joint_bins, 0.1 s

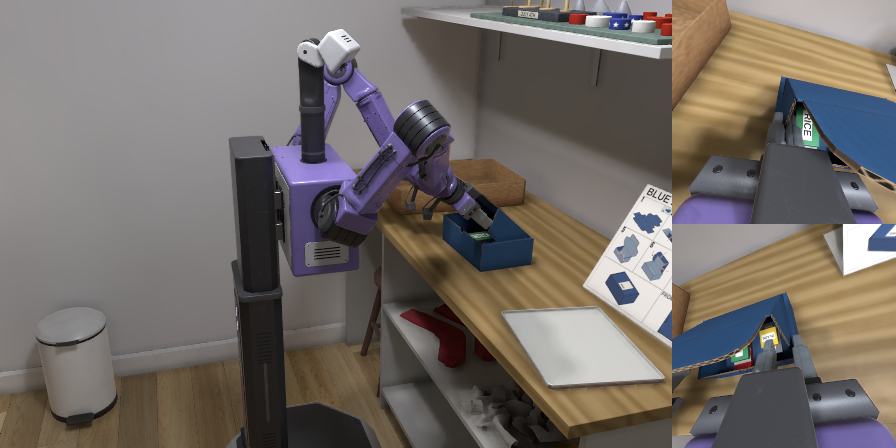R joints 156 28 40 135 -100 -51 130, 485 -93 150, 74 12 -66, 1 -99 -16, 26. L joints 164 1 25 135 -119 -38 155, 508 131 118, 80 2 -60, 5 -100 3, 6. Torso joints 646. Base. Camera -260 -1583 778, 21 91 -37, 97 -23 -1

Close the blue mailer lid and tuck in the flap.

129 141 126 127 140 137 110 71 128 128 128 128 128 128 128 0 128 128 128 128
